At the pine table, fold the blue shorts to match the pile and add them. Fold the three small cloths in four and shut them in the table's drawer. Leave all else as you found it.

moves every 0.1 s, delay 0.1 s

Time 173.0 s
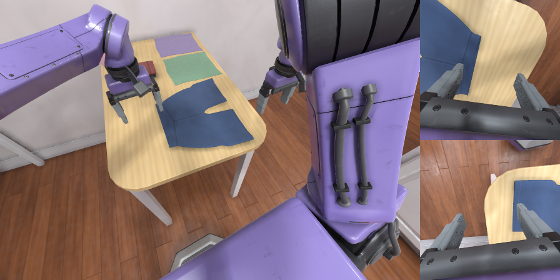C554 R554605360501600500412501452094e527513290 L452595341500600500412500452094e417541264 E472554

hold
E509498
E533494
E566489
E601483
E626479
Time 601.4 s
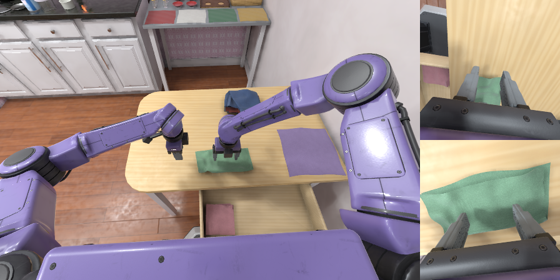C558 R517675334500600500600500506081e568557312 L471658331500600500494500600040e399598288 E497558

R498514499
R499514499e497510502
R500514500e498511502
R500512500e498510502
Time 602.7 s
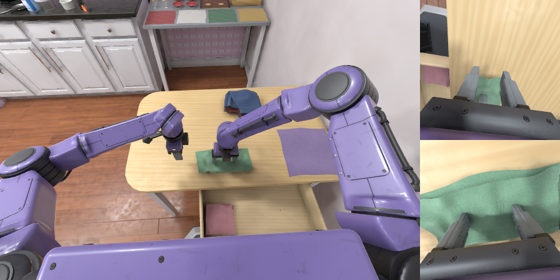C558 R516683334500600500600500506079e566563313 L471658331500600500494500600040e399599289 E497558

hold
hold
hold
R500503500500500500491
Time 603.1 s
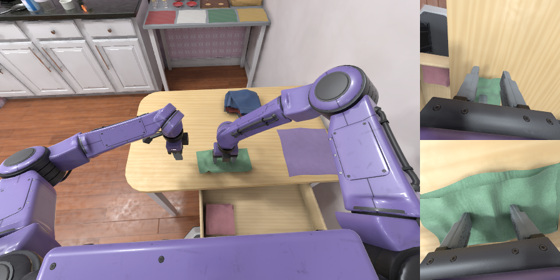C558 R516683334500600500600500506072e566563313 L471658331500600500494500600040e399599289 E497558

hold
hold
hold
R501503500500500500492
hold
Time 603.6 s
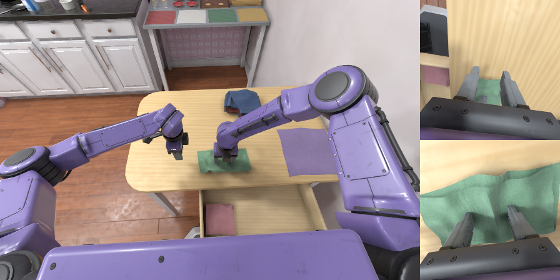C558 R516683334500600501600500506063e566563313 L471658331500600500494500600040e399599289 E497558

hold
hold
R501503500500500500492
hold
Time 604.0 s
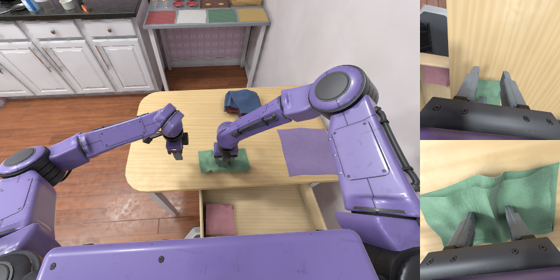C558 R516683334500600501600500506047e566563313 L471658331500600500494500600040e399599289 E497558

hold
hold
R500503500499500500492
hold
hold
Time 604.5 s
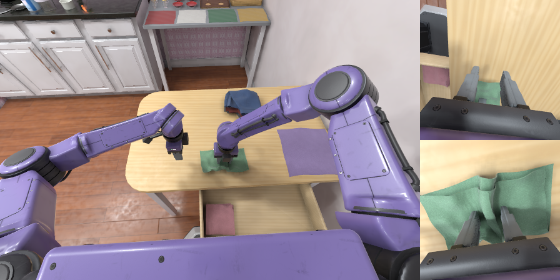C558 R516683334500600501600500506040e566563313 L471658331500600500494500600040e399599289 E497558

R500503500500500500500
R500503500500500500490
R501503500500500500490
hold
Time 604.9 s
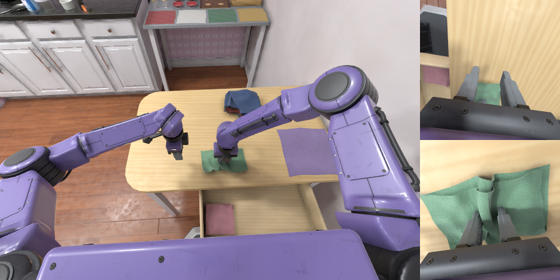C558 R516683334500600500600500506030e566563313 L471658331500600500494500600040e399599289 E497558

hold
R501503500500500500493
hold
hold
hold
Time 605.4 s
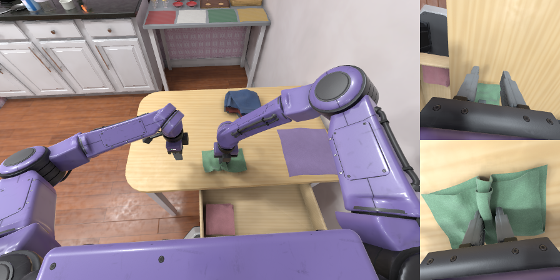C558 R516683334500600500600500506023e566563313 L471658331500600500494500600040e399599289 E497558

R500503500500500500492
hold
hold
hold
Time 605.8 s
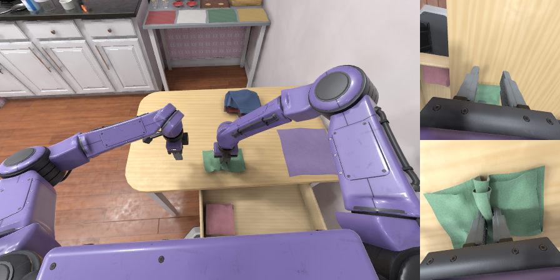C558 R516683334500600500600500506016e566563313 L471658331500600500494500600040e399599289 E497558

R500503500500500500492
hold
hold
hold
R500503500500500500495
